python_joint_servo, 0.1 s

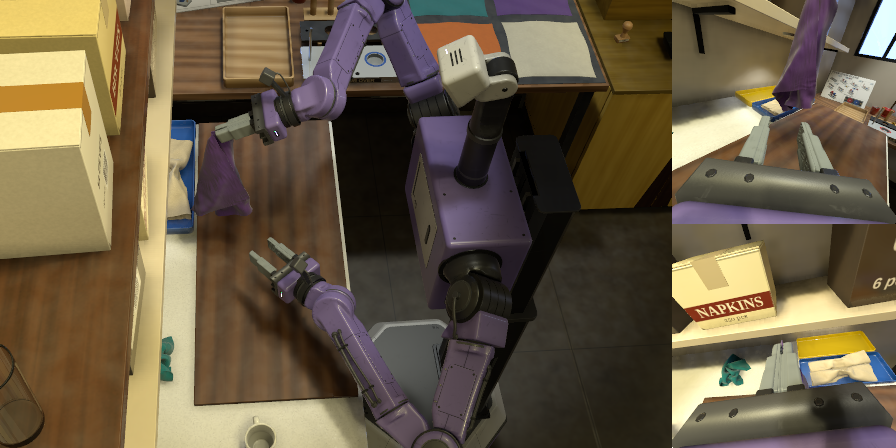R joints 153 41 62 122 -90 -75 -73, 535 -105 350, 93 5 -37, 5 -100 0, 2. L joints 33 62 132 139 21 26 31, 465 40 140, 62 -77 -13, -78 -63 0, 40. Torso joints 742. Base. Camera 494 979 1540, -11 -58 -81, -99 10 6
right.servo_j([2.664, 0.709, 1.084, 2.126, -1.577, -1.304, -1.278])
right.gripper.move(0.002)
left.servo_j([0.583, 1.074, 2.308, 2.419, 0.368, 0.458, 0.548])
left.gripper.move(0.040)
torso.move(0.742)
base.move(0.000, 0.000, 0.000)

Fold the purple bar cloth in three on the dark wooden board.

right.servo_j([2.707, 0.578, 1.041, 2.069, -1.474, -1.462, -1.088])
right.gripper.move(0.004)
left.servo_j([0.540, 0.927, 2.292, 2.466, 0.020, 0.707, 0.640])
